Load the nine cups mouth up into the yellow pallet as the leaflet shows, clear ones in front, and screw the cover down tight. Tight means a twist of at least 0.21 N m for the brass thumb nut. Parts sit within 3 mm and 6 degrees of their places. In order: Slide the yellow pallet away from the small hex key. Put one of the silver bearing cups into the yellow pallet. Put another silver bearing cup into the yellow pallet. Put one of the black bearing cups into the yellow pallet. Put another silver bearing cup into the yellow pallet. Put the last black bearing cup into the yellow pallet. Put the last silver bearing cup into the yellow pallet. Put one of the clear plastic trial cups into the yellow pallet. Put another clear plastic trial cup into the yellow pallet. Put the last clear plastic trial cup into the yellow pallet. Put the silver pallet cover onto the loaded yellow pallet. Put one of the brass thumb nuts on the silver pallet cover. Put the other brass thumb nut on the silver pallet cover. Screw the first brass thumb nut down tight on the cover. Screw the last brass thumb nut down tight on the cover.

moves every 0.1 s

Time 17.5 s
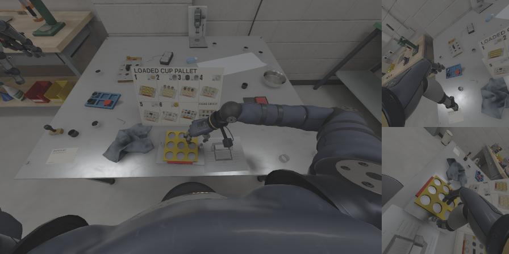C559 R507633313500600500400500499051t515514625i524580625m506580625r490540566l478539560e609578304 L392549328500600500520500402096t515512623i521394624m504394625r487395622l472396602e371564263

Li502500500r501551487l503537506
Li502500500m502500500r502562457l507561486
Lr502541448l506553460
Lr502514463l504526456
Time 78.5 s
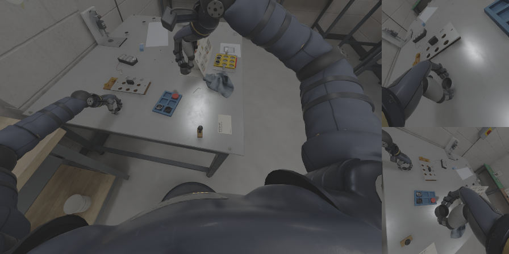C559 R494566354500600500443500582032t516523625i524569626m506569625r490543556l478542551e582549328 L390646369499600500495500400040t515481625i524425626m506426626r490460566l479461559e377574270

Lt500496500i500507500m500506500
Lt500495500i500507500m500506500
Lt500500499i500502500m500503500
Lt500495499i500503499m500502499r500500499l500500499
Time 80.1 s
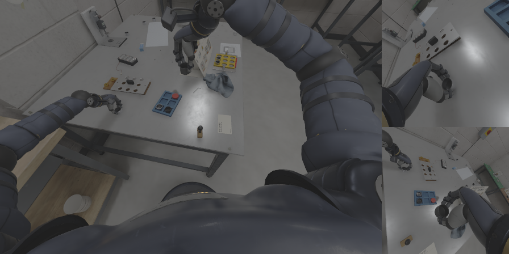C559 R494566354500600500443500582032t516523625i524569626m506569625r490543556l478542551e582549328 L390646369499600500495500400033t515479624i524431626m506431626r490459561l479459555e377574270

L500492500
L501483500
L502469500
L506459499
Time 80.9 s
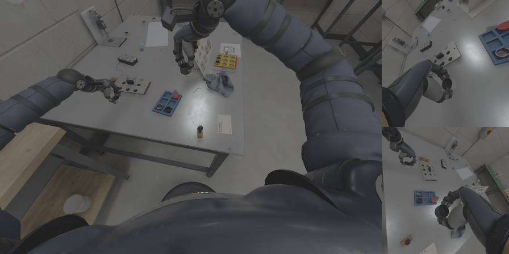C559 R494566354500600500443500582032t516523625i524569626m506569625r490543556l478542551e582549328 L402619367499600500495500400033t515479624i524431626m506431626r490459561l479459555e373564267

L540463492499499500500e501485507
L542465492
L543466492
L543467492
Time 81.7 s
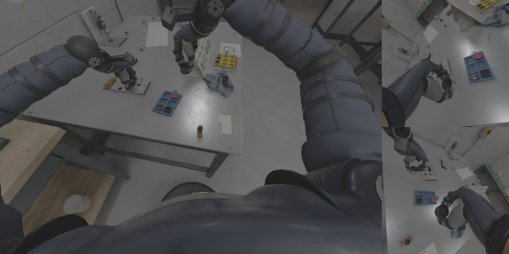C559 R494566354500600500443500582032t516523625i524569626m506569625r490543556l478542551e582549328 L434593361499600500497500400033t515479624i524431626m506431626r490459561l479459555e378555278

L508493498
hold
hold
hold
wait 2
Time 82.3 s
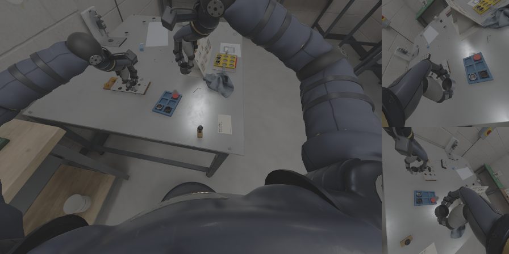C559 R494566354500600500443500582032t516523625i524569626m506569625r490543556l478542551e582549328 L435592361499600500497500400033t515479624i524431626m506431626r490459561l479459555e379554279

hold
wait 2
L500500500 B500500502
B502500510
B504500523
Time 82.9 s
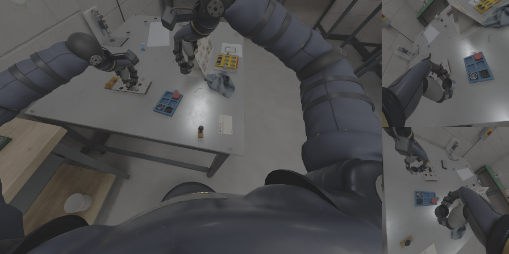C559 R494566354500600500443500582032t516523625i524569626m506569625r490543556l478542551e583549327 L435592361499600500497500400033t515479624i524431626m506431626r490459561l479459555e379554280

R498500500 L498500500 B506500536
R497500500 B508500547
L497500499500500499500 B510501556
B512501565
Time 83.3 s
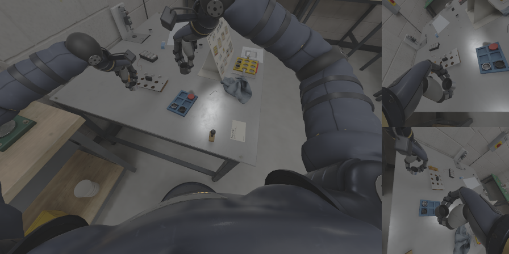C559 R493566354500600500443500582032t516523625i524569626m506569625r490543556l478542551e582549328 L435592361499600500497500400033t515479624i524431626m506431626r490459561l479459555e379554278

R499499500 B513501571
B514501576
R499500499 L499500499 B514501579
B514501580
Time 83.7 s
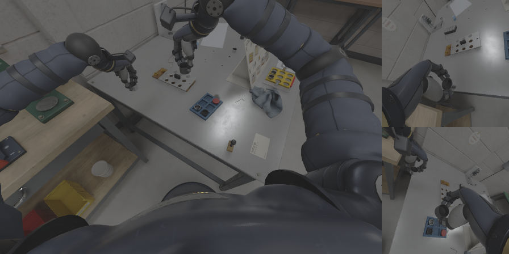C559 R493566354500600500443500582032t516523625i524569626m506569625r490543556l478542551e585549325 L435592361500600500497500400033t515479624i524431626m506431626r490459561l479459555e380554281

B514501580
R500499499 B514501577
B513501572
B512501565
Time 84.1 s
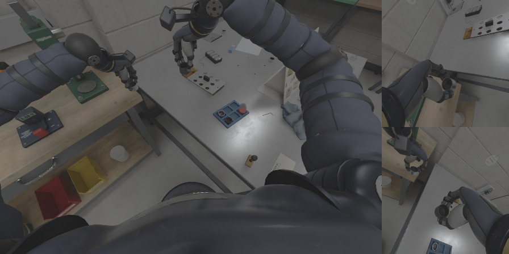C559 R493566354500600500443500582032t516523625i524569626m506569625r490543556l478542551e582549328 L435592361500600500497500400033t515479624i524431626m506431626r490459561l479459555e379555278

B510501557
R501499499 B508501548
L502499500 B507501537
R502499499t501513497 B505500525
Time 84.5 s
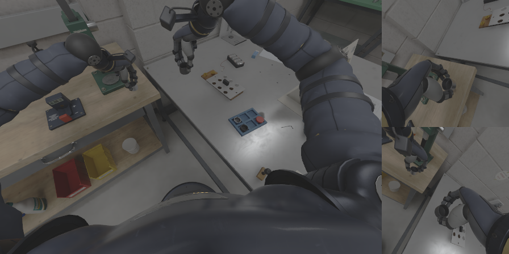C559 R493566354500600500443500582032t516523625i524569626m506569625r490543556l478542551e583549327 L435592361500600500497500400033t515479624i524431626m506431626r490459561l479459555e379555279

B502500512
R503500500 L503499500 B499500504
B497500504
B493500509
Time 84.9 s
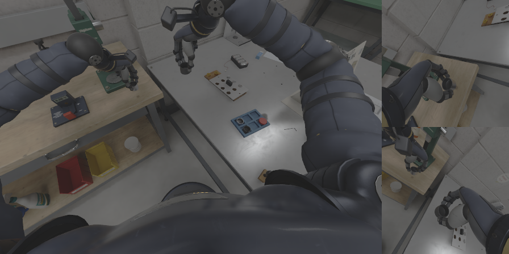C559 R494566354500600500443500582032t515523624i524569626m506569625r490543556l478542551e582549328 L435592361500600500497500400033t515479624i524431626m506431626r490459561l479459555e379555278

B488500516
B484500522
R499498498 L498499498 B481500527
L499499498 B477500532
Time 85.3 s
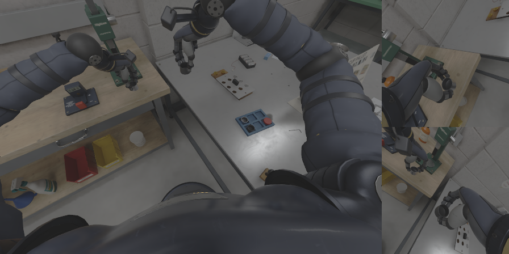C559 R494566354500600500443500582032t515523624i524569626m506569625r490543556l478542551e582549328 L435592361500600500497500400033t515479624i524431626m506431626r490459561l479459555e379555278

R500499499 B474499538
B470499543
B467499547
R499499498 B464499550
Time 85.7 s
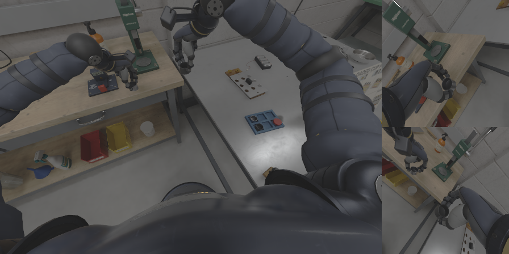C559 R494566354500600500443500582032t515523624i524569626m506569625r490543556l478542551e584549328 L435592361500600500497500400033t515479624i524431626m506431626r490459561l479459555e380555282

L500498498 B461498556
B457498560
B454497564
B452497567
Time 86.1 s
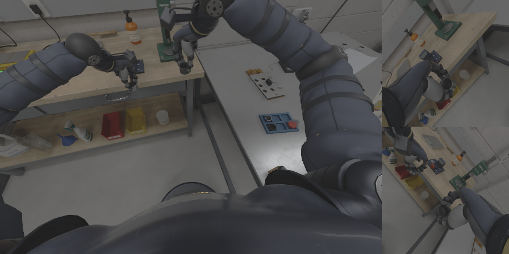C559 R493566354500600500443500582032t515523624i524569626m506569625r490543556l478542551e584549328 L435592361500600500497500400033t515479624i524431626m506431626r490459561l479459555e380555284

B450497570
B448497572
B446496577
R500499499 B444496580
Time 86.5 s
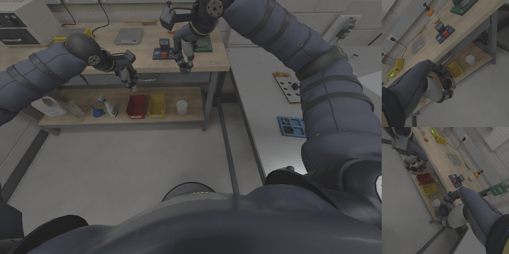C559 R493566354500600500443500582032t515523624i524569626m506569625r490543556l478542551e584549328 L435592361500600500497500400033t515479624i524431626m506431626r490459561l479459555e380555285

B442496580
L500499499 B440495582
B439495585
B439495585
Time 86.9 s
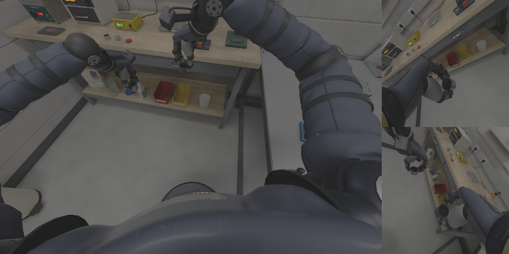C559 R493566354500600500443500582032t515523624i524569626m506569625r490543556l478542551e582549328 L435592361500600500497500400033t515479624i524431626m506431626r490459561l479459555e379555278

B439495584
B438495586
B437495586
B437494587
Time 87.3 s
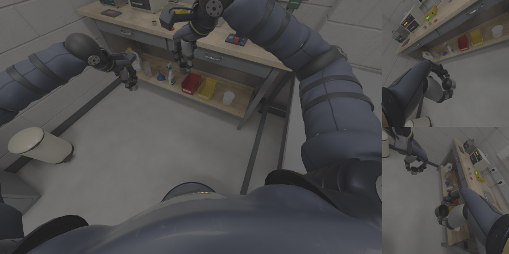C559 R493566354500600500443500582032t515523624i524569626m506569625r490543556l478542551e585549329 L435592361500600500497500400033t515479624i524431626m506431626r490459561l479459555e380555285

B438494587
B439494584
B440495581
B441495581
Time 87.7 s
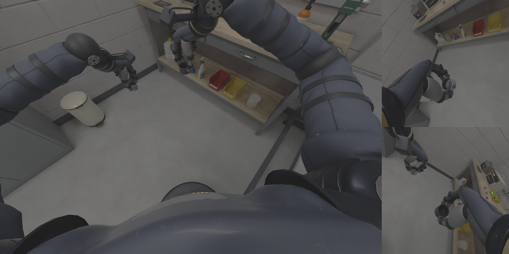C559 R493566354500600500443500582032t515523624i524569626m506569625r490543556l478542551e582549328 L435592361500600500497500400033t515479624i524431626m506431626r490459561l479459555e379555278

B442495580
B443495579
B445495575
B447495573
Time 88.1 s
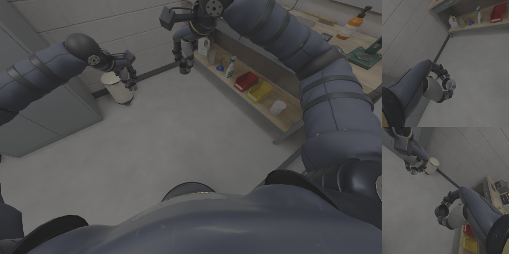C559 R493566354500600500443500582032t515523624i524569626m506569625r490543556l478542551e584549329 L435592361500600500497500400033t515479624i524431626m506431626r490459561l479459555e380555285

B449496569
B451496565
B454496562
R501500500 L501500500 B457497559
